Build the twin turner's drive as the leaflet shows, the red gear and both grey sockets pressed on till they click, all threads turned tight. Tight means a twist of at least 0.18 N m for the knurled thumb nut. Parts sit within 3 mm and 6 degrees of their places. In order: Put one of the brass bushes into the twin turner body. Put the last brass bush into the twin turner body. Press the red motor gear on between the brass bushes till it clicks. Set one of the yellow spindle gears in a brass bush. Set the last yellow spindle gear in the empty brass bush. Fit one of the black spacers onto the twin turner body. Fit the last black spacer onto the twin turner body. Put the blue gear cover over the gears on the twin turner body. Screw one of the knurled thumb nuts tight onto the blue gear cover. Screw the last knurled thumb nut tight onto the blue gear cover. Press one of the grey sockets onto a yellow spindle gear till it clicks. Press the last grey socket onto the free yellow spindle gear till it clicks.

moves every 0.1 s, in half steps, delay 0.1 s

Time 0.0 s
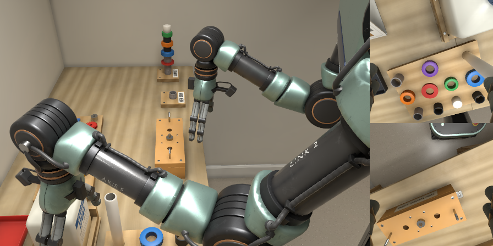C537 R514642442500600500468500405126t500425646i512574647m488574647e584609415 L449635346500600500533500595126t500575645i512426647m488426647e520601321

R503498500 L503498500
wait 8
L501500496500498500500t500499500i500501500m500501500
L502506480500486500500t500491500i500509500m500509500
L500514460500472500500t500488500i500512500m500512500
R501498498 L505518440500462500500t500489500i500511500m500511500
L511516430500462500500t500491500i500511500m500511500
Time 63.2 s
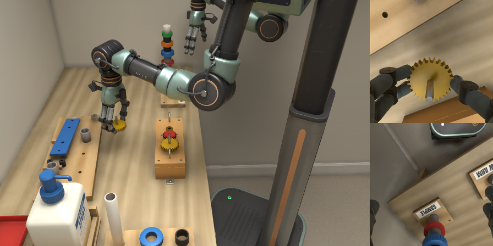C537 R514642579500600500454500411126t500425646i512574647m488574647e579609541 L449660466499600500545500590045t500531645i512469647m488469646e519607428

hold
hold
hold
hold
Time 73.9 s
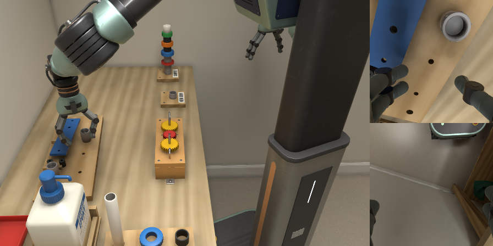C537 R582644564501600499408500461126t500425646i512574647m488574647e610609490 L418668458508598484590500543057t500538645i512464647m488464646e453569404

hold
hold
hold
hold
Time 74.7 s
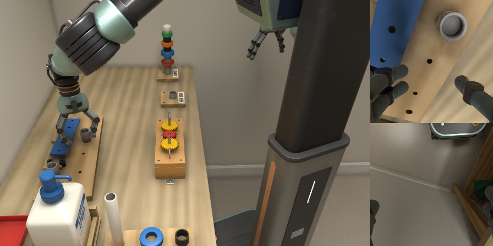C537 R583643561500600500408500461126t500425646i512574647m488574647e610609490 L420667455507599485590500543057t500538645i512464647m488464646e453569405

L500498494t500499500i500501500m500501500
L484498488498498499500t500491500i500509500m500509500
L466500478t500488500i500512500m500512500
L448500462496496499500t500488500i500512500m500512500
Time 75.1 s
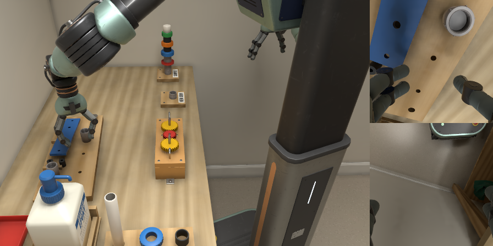C537 R583642561500600500408500461126t500425646i512574647m488574647e610609490 L417667453508599485590500543050t500534645i512467647m488467647e452569405

L437500450496494499500t500488500i500512500m500512500
L434500445496494499500t500498500i500501500m500501500
L440500450496496499500t500492498i500506499m500506499
L454500462496496499500t500495500i500505500m500505500
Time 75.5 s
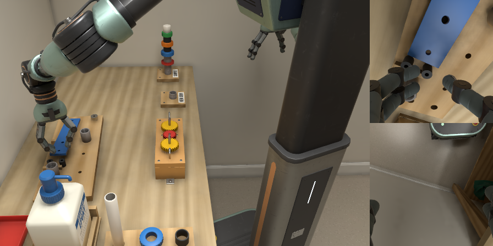C537 R583642561500600500408500461126t500425646i512574647m488574647e610609490 L403668442510598482588500547028t500523645i512477647m488477647e451570410

L469498475t500492498i500507498m500507498
L485498487t500500501i500502500m500502500
Lt500498499i500503499m500503499
Lt500491497i500507498m500507498
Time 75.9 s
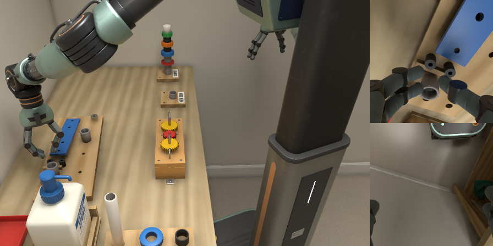C537 R583642561500600500408500461126t500425646i512574647m488574647e610609490 L398668439511598481588500548018t500518645i512483646m488483646e450571412

Lt500499500i500501500m500500501
Lt500493498i500505499m500505499
Lt500506503i500497502m500497502
L500496500
hold
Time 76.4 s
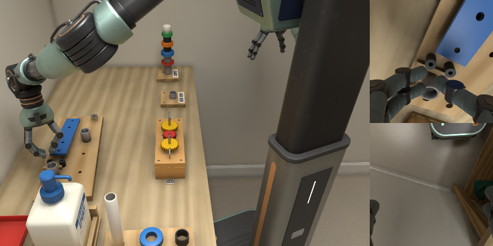C537 R583642561500600500408500461126t500425646i512574647m488574647e610609490 L398668439510598481588500548008t500512643i512487645m488487645e450571412

hold
Li500499500
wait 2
L500508500496504499500
L500520503493506496500
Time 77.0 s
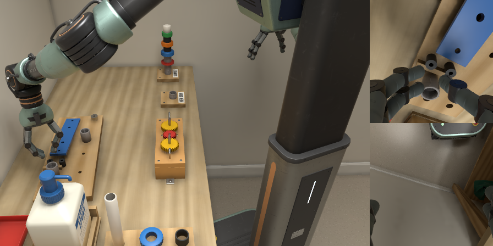C537 R583642561500600500408500461126t500425646i512574647m488574647e610609490 L398668439510598481588500548017t500518646i512484646m488484647e450572414

L503534503495506496500
L503538503497504497500
L504534498
L503522500
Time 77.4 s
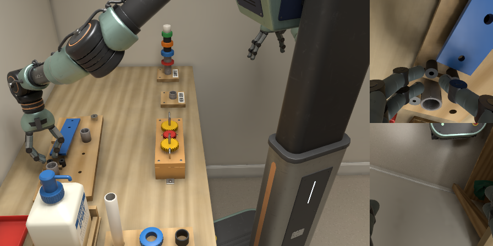C537 R583642561500600500408500461126t500425646i512574647m488574647e610609490 L398675440512597477590499544017t500518646i512484646m488484647e453580422

L503510497
L503502500
hold
hold
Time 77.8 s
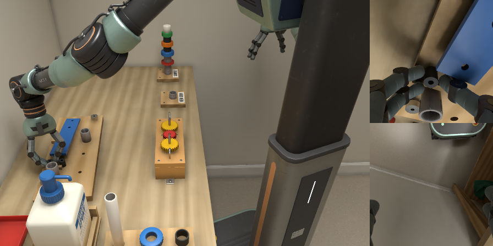C537 R583642561500600500408500461126t500425646i512574647m488574647e610609490 L398677440512597477590500544017t500518646i512484646m488484646e453581424

Lt500494500i500505500m500505500
hold
Lt500494500
Lt500499500i500505500m500505500
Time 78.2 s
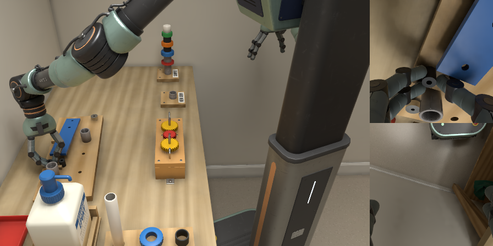C537 R583642561500600500408500461126t500425646i512574647m488574647e610609490 L398677440512597477590500544010t500514646i512487647m488486647e453581424

Lt500497498i500502499m500502499
Lt500493497i500504498m500505498
Lt500488495i500506497m500507497
Lt500488495i500507497m500508497
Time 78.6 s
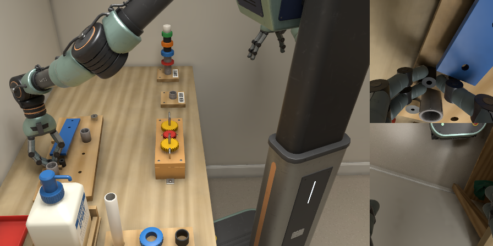C537 R583642561500600500408500461126t500425646i512574647m488574647e610609490 L398677440512597477590500544008t500513645i512488646m488487646e453581424

L503490500i500508497
L503474500t500490496
L501460498t500492497i500507498
L504456498t500494498i500505498m500506498
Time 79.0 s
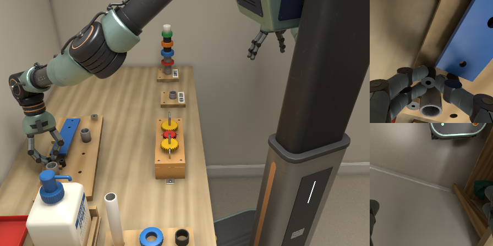C537 R583642561500600500408500461126t500425646i512574647m488574647e610609490 L398674440512597477590500544007t500512645i512488646m488487646e452578420

L518458497
L548466500500500503500
L581474499500502503500t500493497
L605482499
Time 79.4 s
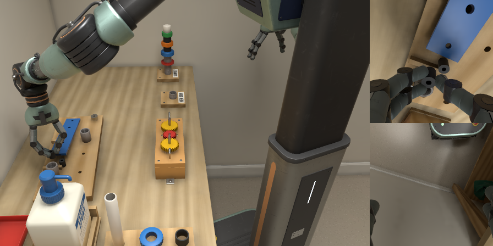C537 R583642561500600500408500461126t500425646i512574647m488574647e610609490 L406667440510597476590502544007t500512645i512488646m488487646e451568408

L615488500500502500500t500491496i500506497m500507497
L619492501t500490496i500507497m500508497
L618492502500502500500i500508497
L615490502
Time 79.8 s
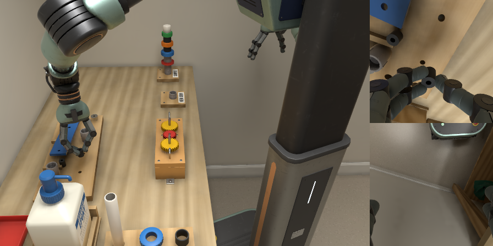C537 R583642561500600500408500461126t500425646i512574647m488574647e610609490 L429665439509597476591502542007t500512645i512488646m488487646e448554401

L615486500498502499500t500492497i500506498m500507498
L616484498498502499500t500493497m500506498
L613480498500502500500
L615478497i500505498
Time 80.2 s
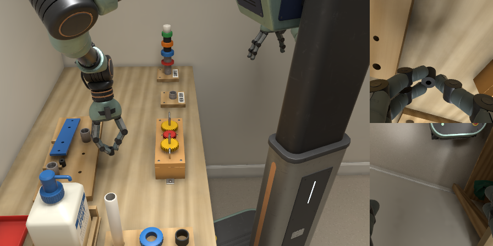C537 R583642561500600500408500461126t500425646i512574647m488574647e610609490 L452663439508597475591503541007t500512645i512488646m488487646e446547400

L615474497500502500500
L612470497499502502500
L612468497
L609470494499502502500
